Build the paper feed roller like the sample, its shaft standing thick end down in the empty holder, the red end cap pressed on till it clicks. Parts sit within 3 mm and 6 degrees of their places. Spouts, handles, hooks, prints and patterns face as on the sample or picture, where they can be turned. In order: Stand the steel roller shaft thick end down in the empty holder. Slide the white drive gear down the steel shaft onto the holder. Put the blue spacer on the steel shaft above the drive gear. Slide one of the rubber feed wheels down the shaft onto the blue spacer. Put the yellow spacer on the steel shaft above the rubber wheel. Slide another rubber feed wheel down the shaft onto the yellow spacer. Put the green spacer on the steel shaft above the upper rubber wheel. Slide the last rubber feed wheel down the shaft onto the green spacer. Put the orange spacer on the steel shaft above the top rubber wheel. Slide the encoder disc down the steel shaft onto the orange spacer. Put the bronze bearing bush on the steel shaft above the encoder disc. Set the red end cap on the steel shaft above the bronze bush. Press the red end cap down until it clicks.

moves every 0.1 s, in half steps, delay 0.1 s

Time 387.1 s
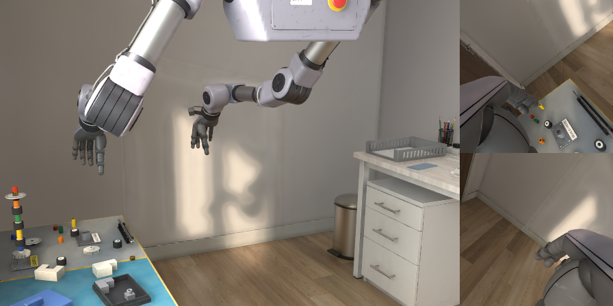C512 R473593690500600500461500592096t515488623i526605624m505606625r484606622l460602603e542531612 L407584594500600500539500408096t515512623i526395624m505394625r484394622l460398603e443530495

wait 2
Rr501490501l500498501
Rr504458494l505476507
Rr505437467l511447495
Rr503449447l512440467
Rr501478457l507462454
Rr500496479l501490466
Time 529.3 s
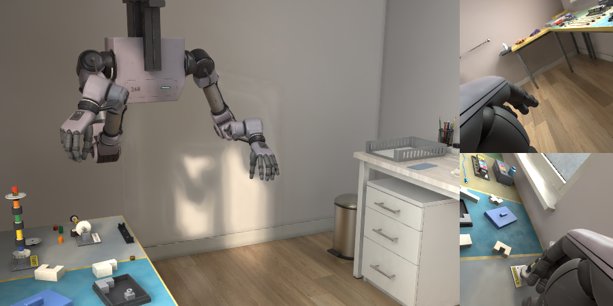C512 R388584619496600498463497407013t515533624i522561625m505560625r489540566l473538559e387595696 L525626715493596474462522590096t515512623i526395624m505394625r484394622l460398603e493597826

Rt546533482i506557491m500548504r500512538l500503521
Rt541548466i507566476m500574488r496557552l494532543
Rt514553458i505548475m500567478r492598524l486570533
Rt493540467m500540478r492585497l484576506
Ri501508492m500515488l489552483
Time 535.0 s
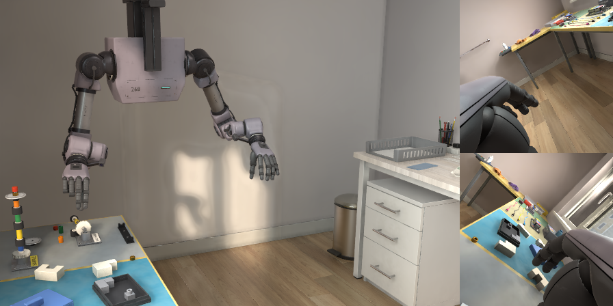C512 R386621617503593462534464413078t515500625i525593625m505594625r489540566l473537559e349608729 L525626715493596474462522590096t515512623i526395624m505394625r484394622l460398603e493597826

R494502514506464506500t500504500i500496500m500495500
R494502514504464508500t500504500i499495500m500495500
R494502514504464508500t500504500i500496500m500495500
R494502516504464508500t500504500i499495500m500495500
R494502516504464508500t500504500i500496500m500495500
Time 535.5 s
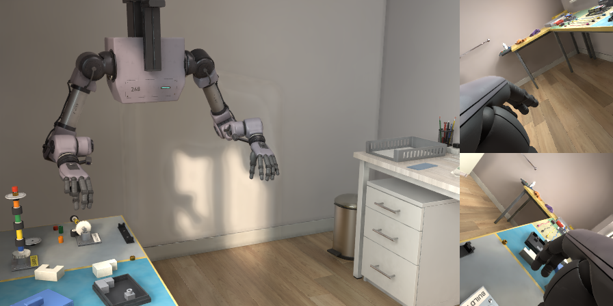C512 R385622622507594468563471428065t515506625i524585625m505586625r489540566l473537559e332602725 L525626715493596474462522590096t515512623i526395624m505394625r484394622l460398603e493597826

R492504516504464506500t500504500i500495500m500495500
R492504518504464506500t500504500i500496500m500495500
R490506520502464508500t500504500i500495500m500495500
R490506522502464508500t500504500i500496500m500496500
R490508524502464508500t500506500i500495500m500495500
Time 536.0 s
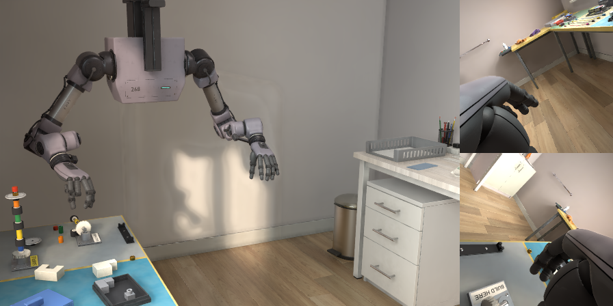C512 R383623626510596473585478452052t515512625i523578625m505578625r489540566l473537559e318593720 L525626715493596474462522590096t515512623i526395624m505394625r484394622l460398603e493597826

R488510526502464508500t500504500i500496500m500496500
R488512528502462508500t500504500i500495500m500495500
R488514528504464508500t500505500i500496500m500496500
R488514528502464508500i500495500m500495500
R488516530502464508500t500505500i500496500m500496500
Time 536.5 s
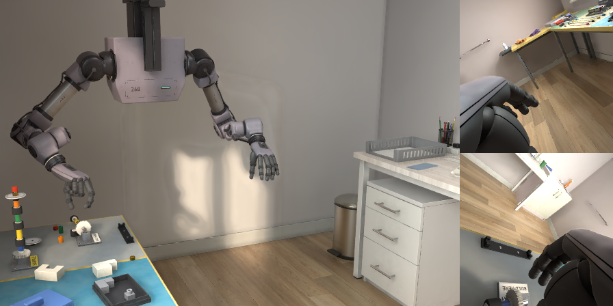C512 R380627634510597479598486485036t515519625i523571625m505571625r489540566l473537559e308583715 L525626715493596474462522590096t515512623i526395624m505394625r484394622l460398603e493597826

R486518532502464508500t499505500i500495500m500495500
R488518530502464508500t499505500m500497500
R488520528500464508500t500505500i500498500
R490522524500464508500t501507498i500497499m500497499r500500499
R492520522500464508500t500502500i500501500m500501500
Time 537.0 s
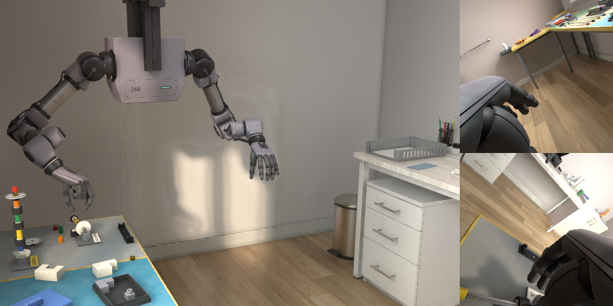C512 R376632642510598482598494518024t515526625i522565625m505566625r489540566l473537559e309583713 L525626715493596474462522590096t515512623i526395624m505394625r484394622l460398603e493597826

R494518516500466508500t500501500i500501500m500501500r500500501
R496518510500468508500m500501501r500500501
R498514504500478506500
R502506502500486504500
hold
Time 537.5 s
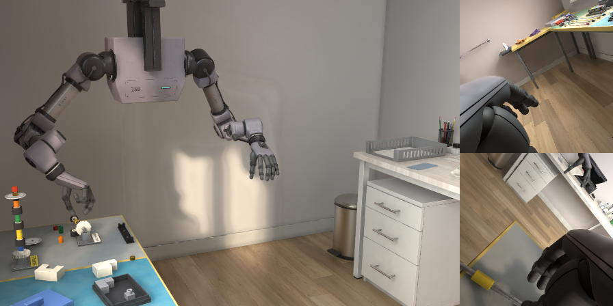C512 R375636645509598484590499544022t515528624i522566625m505566626r489540566l473537559e315588712 L525626715493596474462522590096t515512623i526395624m505394625r484394622l460398603e493597826

R500500500
hold
hold
R500506498500498500500t500501500i500498500m500498500
R500512496500494500500t500504499i500499500m500497499r500500499
R502524494500492500500t500501500m500499499r500499500
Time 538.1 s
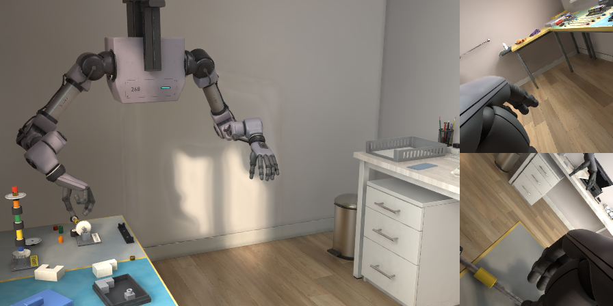C512 R375637645508598484589500546021t515529624i522565625m505565626r489540566l473537559e316589711 L525626715493596474462522590096t515512623i526395624m505394625r484394622l460398603e493597826

R502532494502492502500i500499500r500499500
R502530496m500501500
R502522496500498500500t500501500m500499500
R500518498t500504500i500496500m500496500r500501500
R500514498t500505500
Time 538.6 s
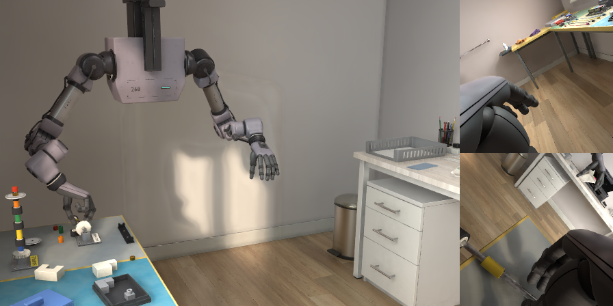C512 R375644644509599485586500550017t515531624i522563625m505563625r489540566l473537559e324593711 L525626715493596474462522590096t515512623i526395624m505394625r484394622l460398603e493597826

Rt500504500i500496500m500496500
Rt500504500i500496500m500496500
R500500500t500504500i500496500m500496500
Rt500504500i500495500m500496500
Ri500495500m500496500
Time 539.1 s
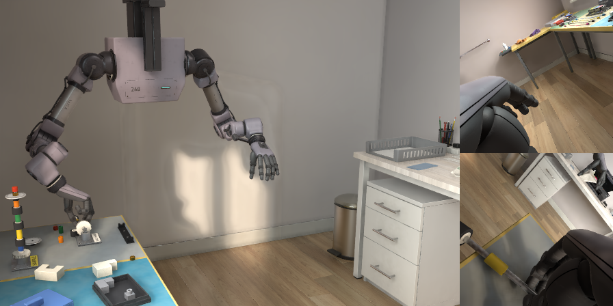C512 R376645644509599485586500550006t515536625i521558625m505557625r489540566l473537559e324594711 L525626715493596474462522590096t515512623i526395624m505394625r484394622l460398603e493597826

Rt500499500i500500499m500496500
Rt500506498i500498499m500499499
Rt501513496i500495498m500497498r500500497l500500498
Rt502519493i499492497m500495496
Ri499491496m500493496r500500497l500500497
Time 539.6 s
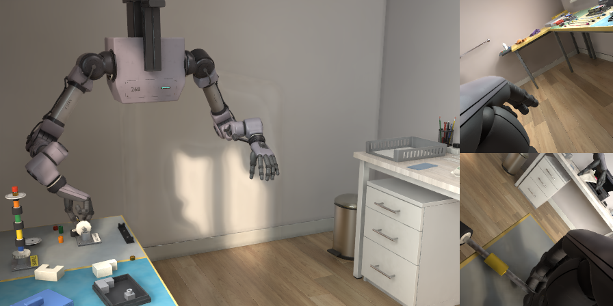C512 R376645644509599485586500550003t515538624i521556625m505555625r489540564l473538558e324594711 L525626715493596474462522590096t515512623i526395624m505394625r484394622l460398603e493597826

Ri499490497r500500497
Rl500500498
Rr500500497l500500498
R500498498i499490496r500500497l500500498
R500494498
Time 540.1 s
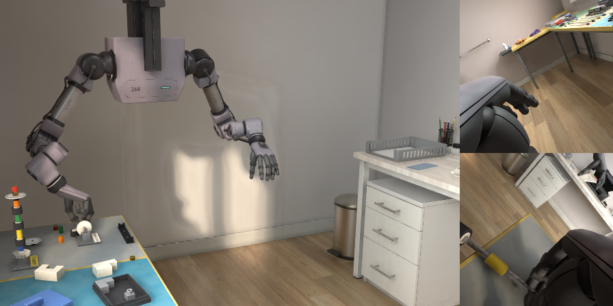C512 R376645644509599485586500550002t515539624i521556626m505555625r489540560l473538555e324594711 L525626715493596474462522590096t515512623i526395624m505394625r484394622l460398603e493597826

R500486500r500501497l500501498
R500482500
R500480500
R500480500r500501499l500501499
R498486500
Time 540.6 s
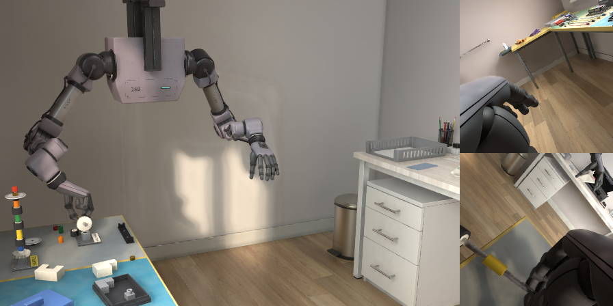C512 R376641644509599485586500550002t515538624i521556625m505555625r488541557l473538553e323593710 L525626715493596474462522590096t515512623i526395624m505394625r484394622l460398603e493597826

hold
Rr500501499l500501499
hold
R500498500
R500488500502502502500
R502478498504506502500
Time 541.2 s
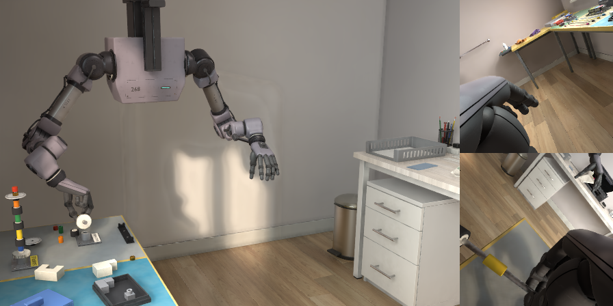C512 R376640644508599485587500550002t515538624i521556625m505555625r488543555l472540551e322592710 L525626715493596474462522590096t515512623i526395624m505394625r484394622l460398603e493597826

R504470494510512504500
R506464490518520508500
R508466486522526508500
R510472484524528508500
R508476486526528508500
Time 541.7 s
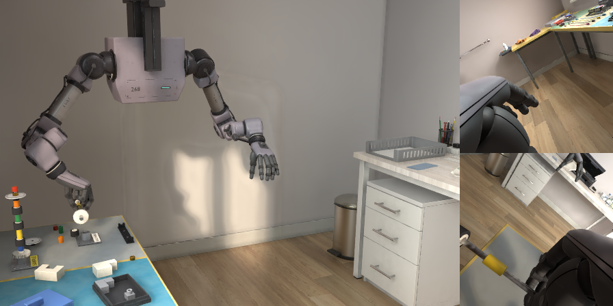C512 R377631642501600501594499533002t515538624i521556625m505555625r488543555l472540551e324590704 L525626715493596474462522590096t515512623i526395624m505394625r484394622l460398603e493597826

R506478486526526506500
R504480486524526504500
R504482484524526504500
R504484484526526502500
R504486484526528500500
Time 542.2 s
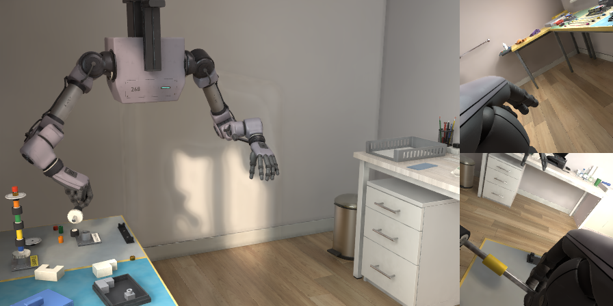C512 R378627639499598522599498511002t515538624i521556625m505555625r488543555l472540551e328590699 L525626715493596474462522590096t515512623i526395624m505394625r484394622l460398603e493597826

R504486484526528500500
R502486484524526500500
R504486484524526498500
R502486482524528496500
R502488484526528494500
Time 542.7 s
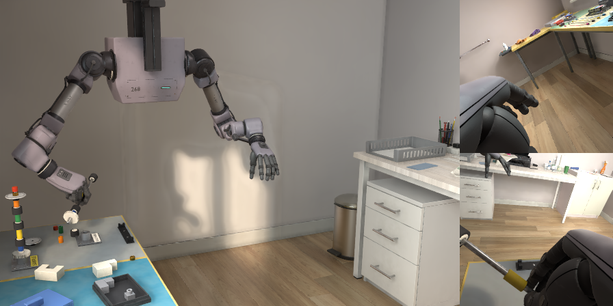C512 R380622636510589545599498483002t515538624i521556625m505555625r488543555l472540551e330587693 L525626715493596474462522590096t515512623i526395624m505394625r484394622l460398603e493597826

R502490484524526492500
R502490482524526492500
R500492482524528492500
R500492482524528490500
R502492484522526488500
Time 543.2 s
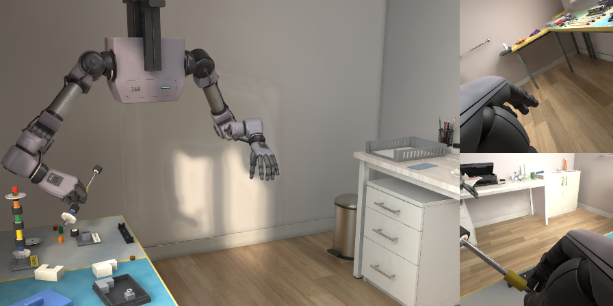C512 R381620632529575559591497459002t515538624i521556625m505555625r488543555l472540551e329584691 L525626715493596474462522590096t515512623i526395624m505394625r484394622l460398603e493597826

R502492484522526486500
R502494484522526486500
R500496484522528486500
R502496486520528484500
R502496488518528482500
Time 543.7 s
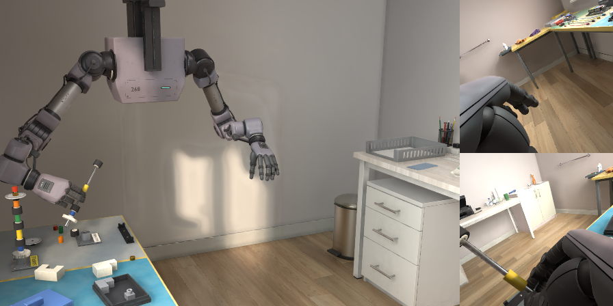C512 R382617628553557562578496437002t515538624i521556625m505555625r488543555l472540551e326583691 L525626715493596474462522590096t515512623i526395624m505394625r484394622l460398603e493597826

R502498488518526482500
R502498486518526482500
R502498486518528480500
R502500490516528478500
R502502490514528478500
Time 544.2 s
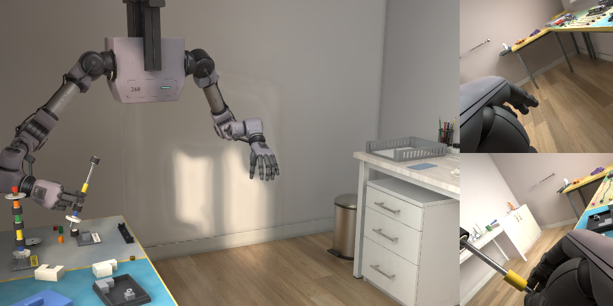C512 R384616624574538555561496421002t515538624i521556625m505555625r488543555l472540551e323583694 L525626715493596474462522590096t515512623i526395624m505394625r484394622l460398603e493597826

R504502490514526478500t504516494
R504502490512526478500
R502502494510526476500
R502504494510526476500
R502506496510526476500
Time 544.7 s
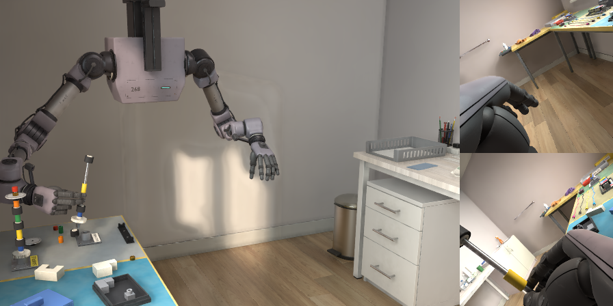C512 R385616621592513537537495407002t516538624i521556625m505555624r488543555l472540551e319585701 L525626715493596474462522590096t515512623i526395624m505394625r484394622l460398603e493597826

R502506496508524478500
R502506498504518482500
R500504498502512488500
R500500498502506494500
hold
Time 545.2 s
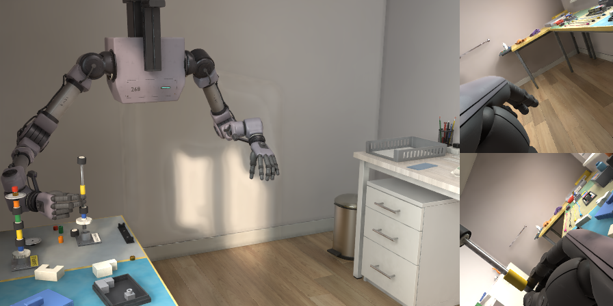C512 R386616620597499523523495403002t516538624i521556625m505555624r488543555l472540551e319588705 L525626715493596474462522590096t515512623i526395624m505394625r484394622l460398603e493597826

hold
hold
R502504500498500498500
R502508500498500496500
R502512500498500496500
R500514498
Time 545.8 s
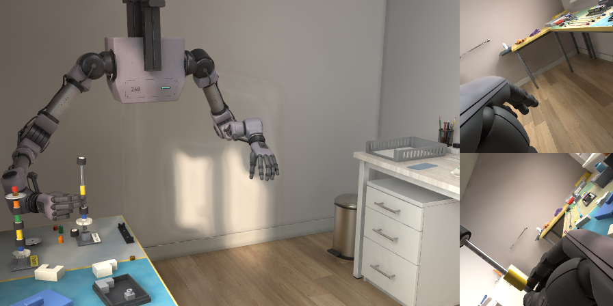C512 R386618620597497523523494403002t516538624i521556625m505555624r488543555l472540551e321589704 L525626715493596474462522590096t515512623i526395624m505394625r484394622l460398603e493597826

R500514498
R500512500t502516494m500493497
R500508502
R500504500
hold
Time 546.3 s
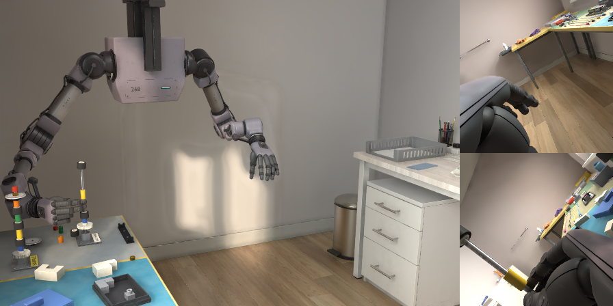C512 R386621620597497523523493403002t515538624i521556625m505555625r488543555l472540551e323590704 L525626715493596474462522590096t515512623i526395624m505394625r484394622l460398603e493597826

hold
R500506500
R500514500
R500520500
R500518500
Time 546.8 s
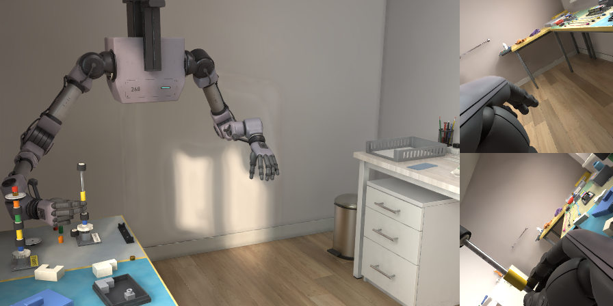C512 R386622620597497523523493403002t515538624i521556625m505555625r488543555l472540551e324590703 L525626715493596474462522590096t515512623i526395624m505394625r484394622l460398603e493597826

hold
hold
R500500500
hold
Rt501512496i499492497m500495498
R500500500t500504499i500497499m500498499
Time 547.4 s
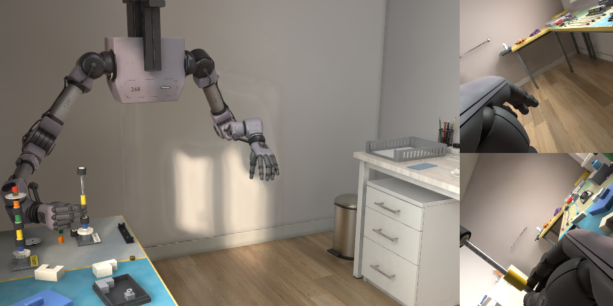C512 R386625620597497523523493403002t515538624i521556625m505555625r488543555l472540551e326591702 L525626715493596474462522590096t515512623i526395624m505394625r484394622l460398603e493597826

R500502498t500499500i500501500m500501500
hold
R500502500i500501500m500501500
R498502500t500500499i500501500m500501500
R494500500t500497500i500503500m500503500
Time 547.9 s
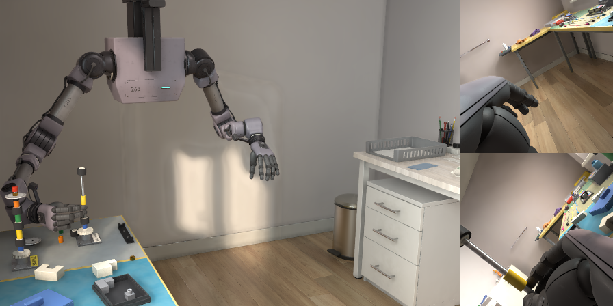C512 R386625620597497523523493403006t515536624i521557626m505556625r488543555l472540551e326591702 L525626715493596474462522590096t515512623i526395624m505394625r484394622l460398603e493597826

R488498498t500493500i501507500m500507500r500499503l500499502
R480498496t500490500i501509500m500510500r500497506l500498505
R472496494t500490500i501510500m500511500r500497507l501498506
R472494492r500498506l500499505
R480496496r500500505l500500503
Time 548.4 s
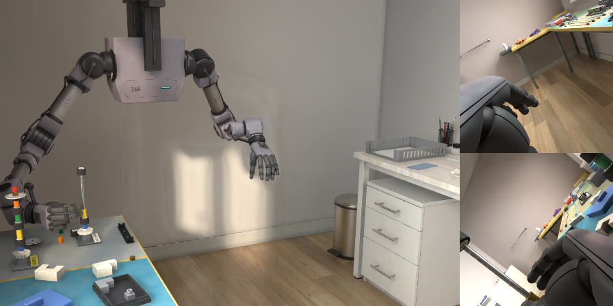C512 R381624619597497523523493403028t515525624i522568626m505568625r489540562l473538556e325589700 L525626715493596474462522590096t515512623i526395624m505394625r484394622l460398603e493597826

R494498498l500500502
hold
hold
R488494498t500498500i500502500m500501500
R476484494t500495500i500505500m500505500
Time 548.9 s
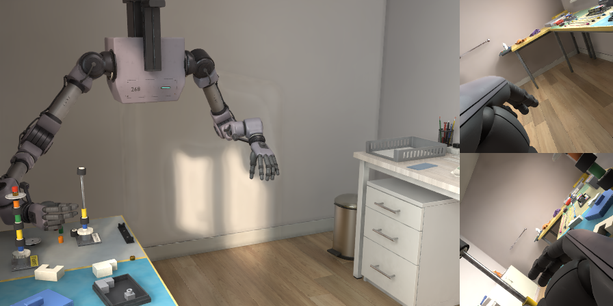C512 R379624618597497523523493403032t515523624i523570626m505571625r489540566l473538559e325588700 L525626715493596474462522590096t515512623i526395624m505394625r484394622l460398603e493597826

R468462492t500492500i501508500m500508500
R468442492t500490500i501510500m500510500
R478446496t500489500i501511500m500511500
R488460498t500488500i501511500m500511500
R496480500
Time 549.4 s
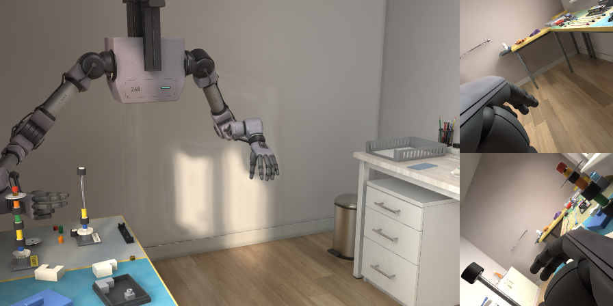C512 R372613617597497523523493403058t515511624i524584626m505584625r489540566l473538559e315582701 L524626715493596474462522590096t515512623i526395624m505394625r484394622l460398603e493597826

hold
hold
hold
hold
Rt517509501i501509498m500504501r500500502
Rt543531495i503526493m500517501r500499516l500499507
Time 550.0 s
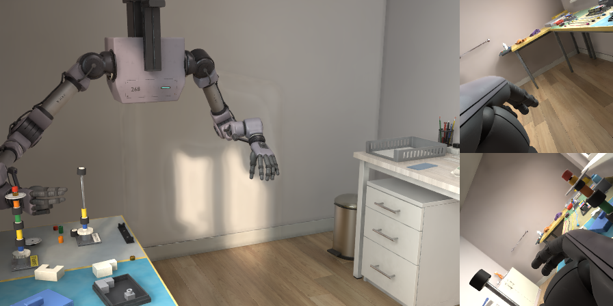C512 R372611617597497523523493403070t515504624i524590626m505589625r489540566l473538559e315582702 L525626715493596474462522590096t515512623i526395624m505394625r484394622l460398603e493597826

Rt555556479i504542482m500540495r499525547l499509530
Rt537573461i504537479m500549485r494576547l491546544
Rt495573455i503526480m500538482r492597517l485575525
Rt482547469r492579483l485570498
Ri501507493m500510491l492537485
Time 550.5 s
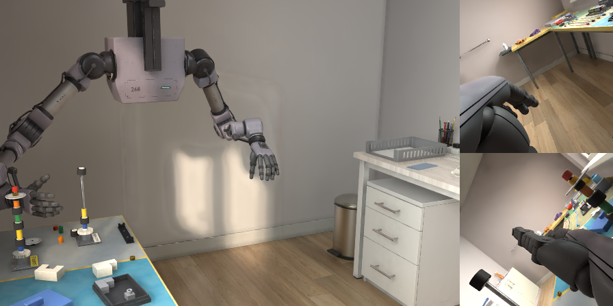C512 R372611617597497523523493403033t569593581i530639602m505644611r482623614l462595603e315582702 L525626715493596474462522590096t515512623i526395624m505394625r484394622l460398603e493597826

Rt493505497m500508492l497511491
Rr500503497l498507493
R502496500496500504500l499505496
R504492502492500508500l499504497
R508486504488500516500l500501499
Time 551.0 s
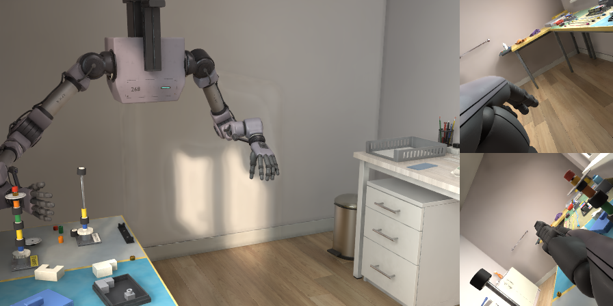C512 R372611617597499523523492403029t556604574i530643597m505653602r480644598l456621586e314582702 L525626715493596474462522590096t515512623i526395624m505394625r484394622l460398603e493597826

R512480506482498524500
R516478506478498526500l500501498
R520478506476498528500l500502497
R522482506476498528500
R522482506476498528500
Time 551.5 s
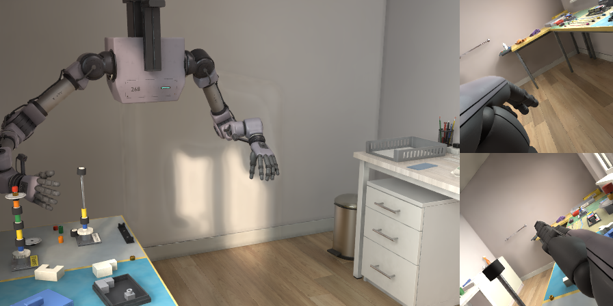C512 R377607618594527522528479406029t556604574i530643597m505653602r480644598l456620588e306575704 L525626715493596474462522590096t515512623i526395624m505394625r484394622l460398603e493597826

R524484504476498528500
R524486504476498528500
R526486504474498528500
R524486504476498528500
R526488504474498528500
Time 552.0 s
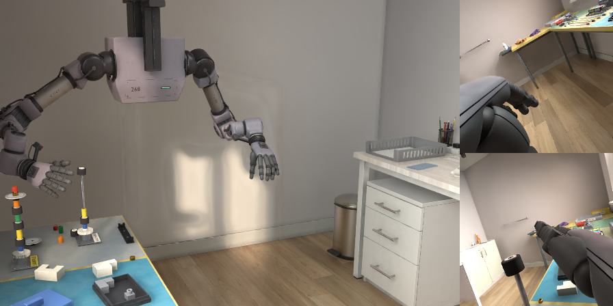C512 R382604619584552515536468412029t556604574i530643597m505653602r480644598l456620588e302571705 L525626715493596474462522590096t515512623i526395624m505394625r484394622l460398603e493597826

R526488504474498526500
R528490502474498526500
R526490500474498526500
R526490500474496526500
R526492500474496526500
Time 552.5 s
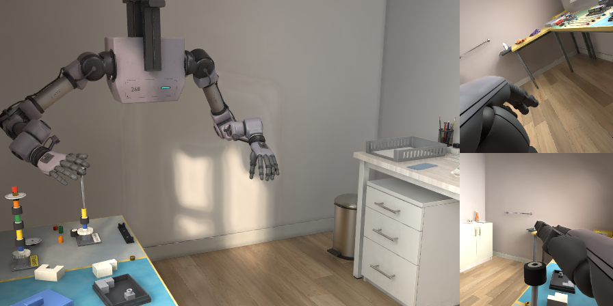C512 R389602619567574501548458423029t556604574i530643597m505653602r480644598l456620588e304574707 L525626715493596474462522590096t515512623i526395624m505394625r484394622l460398603e493597826

R526494498472498526500
R528496498472498528500
R526500498472496528500
R526502496472496526500
R526510496474498524500
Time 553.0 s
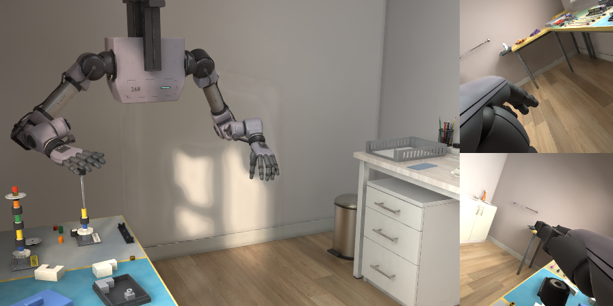C512 R395601618548586483561453436029t556604574i530643597m505653602r480644598l456620588e316587710 L525626715493596474462522590096t515512623i526395624m505394625r484394622l460398603e493597826

R526520498476498522500
R520532498482498516500
R512540498488498512500
R504536500494498506500
R502526500
